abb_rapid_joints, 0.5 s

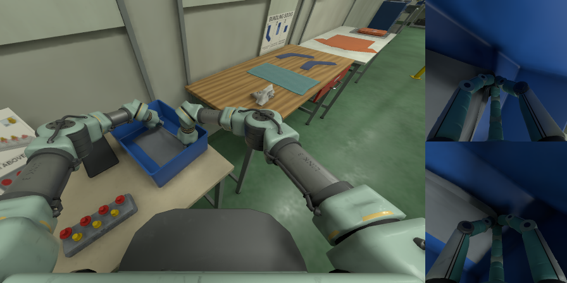R joints 80 -8 -101 52 -117 77 -9, 581 129 28, 14 15 -98, -63 -75 -21, 3, tips 0 -9 147, 12 5 146, -4 5 147. L joints 77 31 -100 50 -121 44 42, 759 323 29, 59 3 -81, 76 34 56, 2, tips 0 4 147, 9 -7 147, -9 -7 147. Torso joints 391. Base. Head 0 48. Camera 106 2 603, 67 0 -75, 0 -100 0
T_ROB_R: MoveAbsJ [79.9,-8.5,-100.6,52.4,-117.4,76.8,-8.5], vmax, fine, tool0;
T_ROB_R: g_MoveTo 2.8;
T_ROB_R: Set_thumb [0.0,-9.3,146.6];
T_ROB_R: Set_index [11.6,4.8,145.6];
T_ROB_R: Set_middle [-4.2,4.6,147.4];
T_ROB_L: MoveAbsJ [77.4,30.7,-100.5,50.3,-120.9,44.2,42.3], vmax, fine, tool0;
T_ROB_L: g_MoveTo 1.7;
T_ROB_L: Set_thumb [0.0,4.0,147.5];
T_ROB_L: Set_index [8.8,-6.8,147.3];
T_ROB_L: Set_middle [-9.0,-7.1,147.1];
Set_torso [390.7];
Set_base [0.0,0.0,0.0];
Set_head [0.0,48.0];

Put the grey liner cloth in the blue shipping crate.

T_ROB_R: MoveAbsJ [80.0,-8.4,-100.6,52.6,-117.4,76.8,-8.4], vmax, fine, tool0;
T_ROB_R: g_MoveTo 6.6;
T_ROB_R: Set_thumb [0.0,-19.4,145.6];
T_ROB_R: Set_index [16.6,9.8,144.6];
T_ROB_R: Set_middle [-14.2,8.6,145.4];
T_ROB_L: MoveAbsJ [77.3,30.7,-100.5,50.1,-121.0,44.1,42.3], vmax, fine, tool0;
T_ROB_L: g_MoveTo 3.4;
T_ROB_L: Set_thumb [0.0,17.0,146.5];
T_ROB_L: Set_index [14.8,-8.7,145.2];
T_ROB_L: Set_middle [-15.0,-9.1,145.1];
Set_base [-0.1,0.1,0.0];
